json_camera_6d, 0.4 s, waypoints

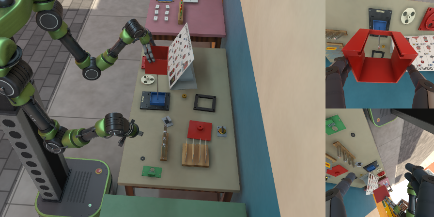R -165 92 1513, -15 1 99, -91 -40 -13, 112, tips 0 -65 145, 12 64 146, -12 64 146. L -58 -325 1828, 37 62 69, 8 -76 65, 124, tips 0 70 145, 12 -71 146, -12 -70 147. Base. Camera 1538, 0 -68 -74
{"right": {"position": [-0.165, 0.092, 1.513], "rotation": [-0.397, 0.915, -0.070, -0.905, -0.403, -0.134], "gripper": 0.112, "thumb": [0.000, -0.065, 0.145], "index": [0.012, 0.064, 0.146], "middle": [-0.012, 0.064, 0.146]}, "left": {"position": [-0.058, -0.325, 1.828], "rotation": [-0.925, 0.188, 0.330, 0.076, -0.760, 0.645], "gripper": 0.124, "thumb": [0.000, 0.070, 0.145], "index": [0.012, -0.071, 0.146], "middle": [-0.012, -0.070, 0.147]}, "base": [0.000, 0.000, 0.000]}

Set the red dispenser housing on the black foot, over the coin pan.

{"right": {"position": [-0.165, 0.092, 1.513], "rotation": [-0.396, 0.915, -0.069, -0.906, -0.402, -0.134], "gripper": 0.113, "thumb": [0.000, -0.065, 0.145], "index": [0.012, 0.065, 0.146], "middle": [-0.012, 0.064, 0.146]}, "left": {"position": [-0.059, -0.212, 1.951], "rotation": [-0.919, 0.199, 0.341, 0.075, -0.761, 0.644], "gripper": 0.109, "thumb": [0.000, 0.030, 0.149], "index": [0.012, -0.035, 0.151], "middle": [-0.012, -0.039, 0.151]}, "base": [0.000, 0.000, 0.000]}
